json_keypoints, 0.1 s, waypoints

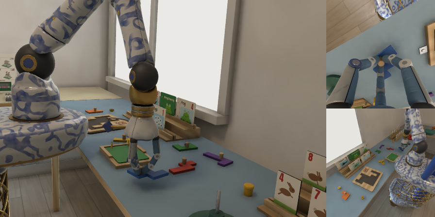R 255 -315 795, 0 -1 -100, 88 47 -1, 8, tips 0 -11 145, 11 7 146, -11 6 145. Base. Camera -138 -969 1127, 56 80 -21, 82 -56 6
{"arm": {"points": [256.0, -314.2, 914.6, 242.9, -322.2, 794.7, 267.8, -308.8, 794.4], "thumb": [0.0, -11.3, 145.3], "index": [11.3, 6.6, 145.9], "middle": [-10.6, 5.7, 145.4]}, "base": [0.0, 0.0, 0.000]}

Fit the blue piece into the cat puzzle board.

{"arm": {"points": [304.4, -223.2, 955.7, 294.0, -227.3, 835.8, 313.4, -222.3, 835.7], "thumb": [0.0, -0.8, 139.6], "index": [-4.6, -2.7, 135.9], "middle": [4.0, -2.3, 135.8]}, "base": [0.1, 0.0, 0.000]}
